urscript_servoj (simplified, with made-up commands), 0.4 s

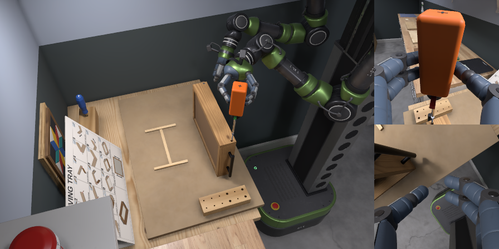R joints 10 -20 128 41 -78 108, 422 -202 1033, 29 0 -96, -49 -86 -15, 21, tips 0 -20 145, 12 19 147, -12 18 147. L joints -41 1 121 -72 -76 149, 499 164 1273, 37 92 -15, 92 -38 -2, 35, tips 0 27 145, 12 -25 145, -12 -25 145. Torso joints 787. Base. Camera 817 759 1951, -16 -62 -77, -96 28 -3
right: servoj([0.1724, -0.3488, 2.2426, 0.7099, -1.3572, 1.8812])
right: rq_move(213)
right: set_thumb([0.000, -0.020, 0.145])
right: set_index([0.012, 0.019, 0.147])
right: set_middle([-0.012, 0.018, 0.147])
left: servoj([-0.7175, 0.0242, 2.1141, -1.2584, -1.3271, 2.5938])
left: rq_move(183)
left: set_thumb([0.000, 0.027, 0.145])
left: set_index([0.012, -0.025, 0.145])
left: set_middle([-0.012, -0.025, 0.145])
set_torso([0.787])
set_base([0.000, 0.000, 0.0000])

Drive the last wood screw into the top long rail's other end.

right: rq_move(214)
left: servoj([-0.7175, 0.0226, 2.1066, -1.2600, -1.3248, 2.6017])
left: rq_move(213)
left: set_thumb([0.000, -0.009, 0.129])
left: set_index([0.012, 0.004, 0.132])
left: set_middle([-0.012, 0.006, 0.131])
